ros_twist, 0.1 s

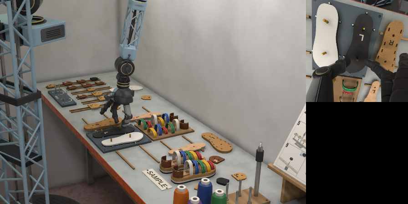R 304 -322 64, -6 5 -100, 27 96 3, 38, tips 0 -31 175, 30 120 161, 0 30 178, -30 120 161. Base. Camera -1354 -1748 1020, 75 56 -36, 60 -80 1

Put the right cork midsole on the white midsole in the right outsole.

twist: {linear: {x: -0.013, y: 0.132, z: 0.082}, angular: {x: -0.05, y: -0.10, z: -0.17}}
gripper: {position: 0.059}
thumb: {thumb_x: 0.000, thumb_y: -0.034, thumb_z: 0.000}
index: {index_x: 0.000, index_y: 0.000, index_z: 0.000}
middle: {middle_x: 0.000, middle_y: 0.038, middle_z: 0.000}
ring: {ring_x: 0.000, ring_y: 0.000, ring_z: 0.000}
cmd_vel: {linear: {x: 0.000, y: 0.000}, angular: {z: 0.00}}
